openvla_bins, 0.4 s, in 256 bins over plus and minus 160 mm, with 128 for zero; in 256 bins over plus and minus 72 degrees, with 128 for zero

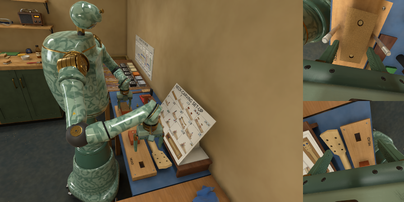R -17 219 797, -8 86 51, -96 8 -28, 110. L -208 42 1288, -8 85 51, 95 -10 31, 68. Base. Camera 1656, 8 -86 -51

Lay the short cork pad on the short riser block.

128 128 128 128 128 128 255 133 91 110 128 126 127 165 128 128 128
